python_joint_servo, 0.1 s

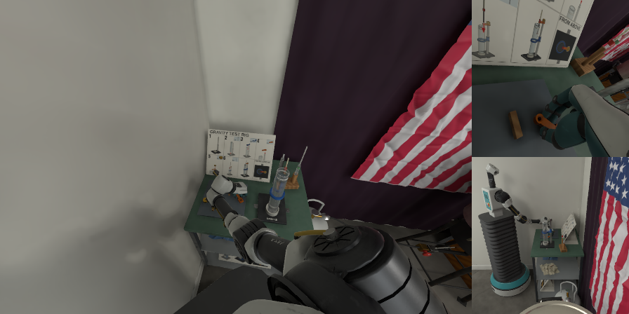R joints 27 1 46 -37 -76 101, 493 -350 24, 0 0 -100, -2 -100 0, 11, tips 15 32 125, 24 59 126, 6 58 126, -10 40 66, -22 40 59. Torso joints 449. Base. Head -33 42. Camera 62 -49 799, 62 -41 -67, -55 -84 0
arm.servo_j([0.470, 0.022, 0.805, -0.654, -1.334, 1.757])
arm.gripper.move(0.011)
arm.move_thumb(0.015, 0.032, 0.125)
arm.move_index(0.024, 0.059, 0.126)
arm.move_middle(0.006, 0.058, 0.126)
arm.move_ring(-0.010, 0.040, 0.066)
arm.move_little(-0.022, 0.040, 0.059)
torso.move(0.449)
base.move(0.000, 0.000, 0.000)
head.move(-0.582, 0.733)

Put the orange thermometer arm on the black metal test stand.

arm.servo_j([0.471, 0.022, 0.803, -0.653, -1.333, 1.759])
arm.gripper.move(0.000)
arm.move_thumb(0.015, 0.041, 0.123)
arm.move_index(0.024, 0.057, 0.125)
arm.move_middle(0.006, 0.053, 0.124)
arm.move_ring(-0.010, 0.040, 0.065)
